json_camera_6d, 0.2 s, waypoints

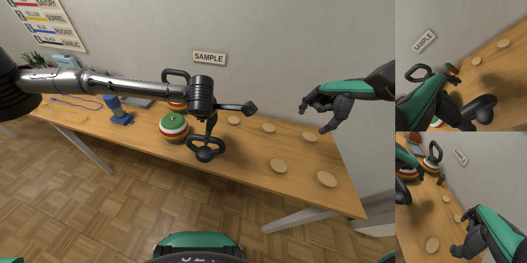R 310 -33 365, 0 67 74, -17 -73 66, 41, tips 15 8 124, 15 85 125, 6 44 74, -10 40 66, -21 40 60. L 41 -10 476, -1 67 74, -22 72 -66, 96, tips 15 12 123, 23 -106 124, 6 -106 125, -10 -41 66, -21 -39 59. Base. Head 0 41. Camera 500, 0 -67 -75
{"right": {"position": [0.310, -0.033, 0.365], "rotation": [-0.985, 0.127, -0.118, -0.173, -0.730, 0.661], "gripper": 0.041, "thumb": [0.015, 0.008, 0.124], "index": [0.015, 0.085, 0.125], "middle": [0.006, 0.044, 0.074], "ring": [-0.010, 0.040, 0.066], "little": [-0.021, 0.040, 0.060]}, "left": {"position": [0.041, -0.010, 0.476], "rotation": [0.977, 0.165, -0.138, -0.215, 0.723, -0.657], "gripper": 0.096, "thumb": [0.015, 0.012, 0.123], "index": [0.023, -0.106, 0.124], "middle": [0.006, -0.106, 0.125], "ring": [-0.010, -0.041, 0.066], "little": [-0.021, -0.039, 0.059]}, "base": [0.000, 0.000, 0.000], "head": [0.001, 0.722]}

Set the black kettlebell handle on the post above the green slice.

{"right": {"position": [0.310, -0.033, 0.365], "rotation": [-0.985, 0.127, -0.118, -0.173, -0.730, 0.661], "gripper": 0.041, "thumb": [0.015, 0.008, 0.124], "index": [0.015, 0.085, 0.125], "middle": [0.006, 0.044, 0.074], "ring": [-0.010, 0.041, 0.066], "little": [-0.021, 0.040, 0.059]}, "left": {"position": [0.039, -0.006, 0.480], "rotation": [0.977, 0.165, -0.138, -0.215, 0.723, -0.657], "gripper": 0.091, "thumb": [0.015, 0.003, 0.124], "index": [0.023, -0.097, 0.125], "middle": [0.006, -0.101, 0.125], "ring": [-0.010, -0.041, 0.066], "little": [-0.022, -0.039, 0.059]}, "base": [0.000, 0.000, 0.000], "head": [0.000, 0.722]}
